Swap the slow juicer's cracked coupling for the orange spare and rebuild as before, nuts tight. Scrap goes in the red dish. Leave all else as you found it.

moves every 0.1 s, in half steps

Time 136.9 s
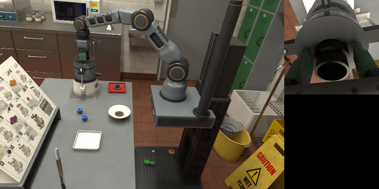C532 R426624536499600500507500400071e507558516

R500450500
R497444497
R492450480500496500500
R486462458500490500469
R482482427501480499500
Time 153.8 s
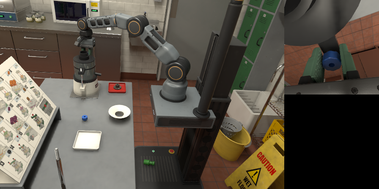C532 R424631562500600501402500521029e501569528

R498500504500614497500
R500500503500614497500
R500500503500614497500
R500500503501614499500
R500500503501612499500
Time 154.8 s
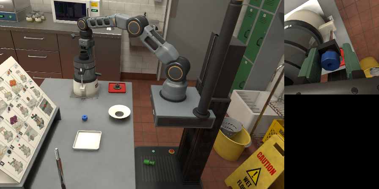C532 R424631562500600501519499598039e500570529

R500500497500450500500
R500500500499404499500
R500500500499382499500
R500500500499378501500
R500500500499376501500
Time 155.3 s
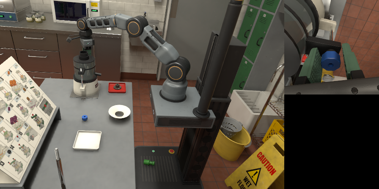C532 R424631562501600501443500582037e500570529

R500500500499378501500
R500500500500376500500
R500500500500376500500
R500500500499378501500
R500500500499378501500
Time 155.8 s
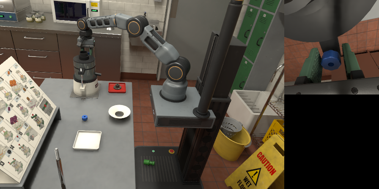C532 R424631562500600501401500485037e500570528

R501500501500378500500
R500500500500376500500
R499500499499376499500
R500500500500378500500
R500500500499376501500
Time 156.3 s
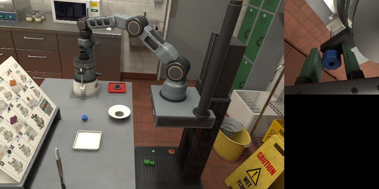C532 R424631562500600501471501404037e500570528

R500500500499376501500
R500500500500378500500
R500500500500378500500
R500498500500378500500
R500500500499376501500
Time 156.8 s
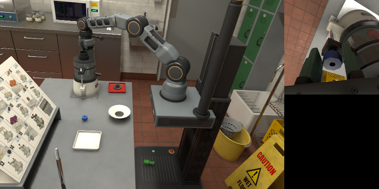C532 R424631562500600500573500432037e500570529

R500500500499376501500
R500500500500378500500
R500500500500378500500
R500500500500376500500
R500500500499378501500
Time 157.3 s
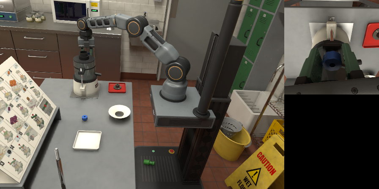C532 R424631562501600500593499537037e500570529

R500500500499384501463
R500500500500428500500
R500500500500472500500
hold
hold
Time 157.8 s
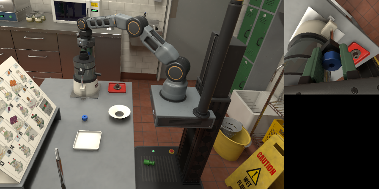C532 R424631562501600500559499580030e500570529

hold
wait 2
R500500500500550500500
R500500500500600500500
R500500500500620500500
R500500500501622499500
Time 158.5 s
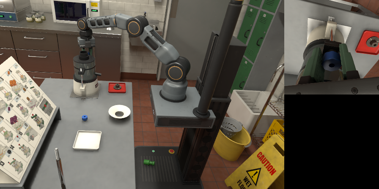C532 R424631562501600500589500545029e500570529

R500500500501622499500
R500500500501624499500
R499500499501624499500
R497500500501622499500
R497500500500622497500
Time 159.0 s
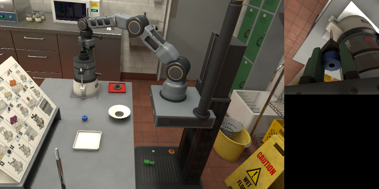C532 R424631562500600500580500439029e501569529

R497500500500622497500
R497500500501624499500
R496500501501624499500
R496500501501624499500
R496500501501624499500
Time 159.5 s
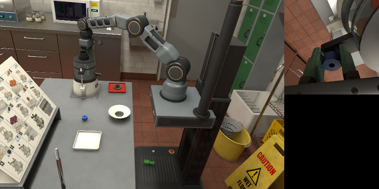C532 R424631562501600500480500402029e501570528

R497500503503622500500
R497500503503622500500
R497500503501622499500
R497500503501624499500
R498500504501624499500
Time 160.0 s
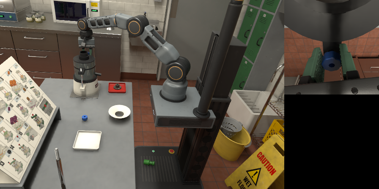C532 R424631562500600500401500486029e501569528

R498500504501624499500
R498500504500622497500
R500500503500622497500
R500500503500624497500
R500500503500624497500
